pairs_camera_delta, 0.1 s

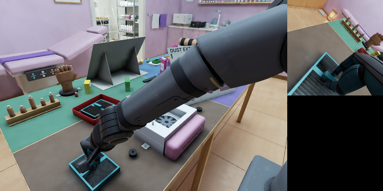R -146 194 465, -2 88 47, -74 -33 59, 1, tips 13 29 104, 14 49 105, 6 37 56. Base. Camera 428, 2 -88 -47

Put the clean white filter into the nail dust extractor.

position x=+1 y=-7 z=-4 rotation rx=+0.0 ry=+0.2 rz=+0.1 grip=-1 thumb thumb_x=+1 thumb_y=+10 thumb_z=-3 index index_x=+2 index_y=-10 index_z=-3 middle middle_x=+0 middle_y=+0 middle_z=-2
